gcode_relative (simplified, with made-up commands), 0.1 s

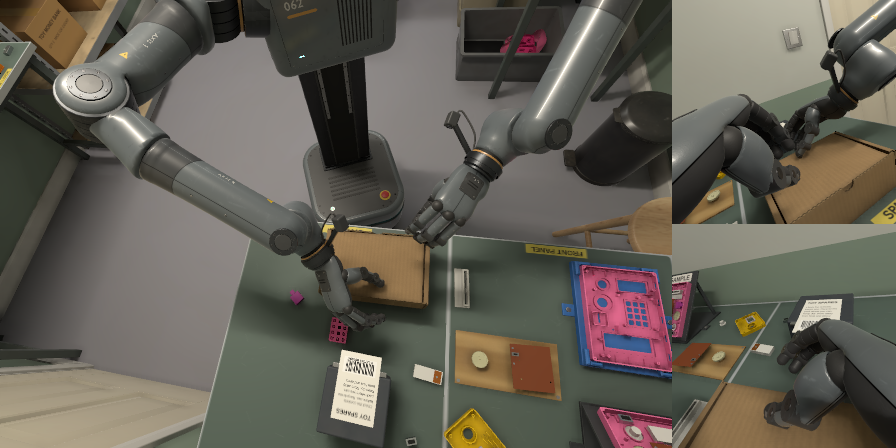R 656 -52 884, 23 71 -67, 94 -35 -4, 49, tips 15 15 124, 27 80 125, 6 80 125, -16 80 121. L 549 55 949, 13 -61 -78, -73 48 -49, 19, tips 17 -29 124, 25 -65 125, 6 -65 125, -14 -65 121. Base. Camera 743 -71 1523, -38 -4 -92, 22 97 -13

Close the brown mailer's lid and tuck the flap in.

T1 G91 G1 X1.0 Y-1.1 Z6.8 A-1.6 B-0.8 C-0.7 S39.9
T1 M100 (thumb) 4.5 4.0 0.4
T1 M100 (index) -0.4 -5.1 0.0
T1 M100 (middle) 0.0 -5.0 0.0
T1 M100 (ring) -0.1 -2.6 0.0
T2 G91 G1 X17.4 Y4.8 Z2.1 A0.4 B1.4 C-1.7 S18.8
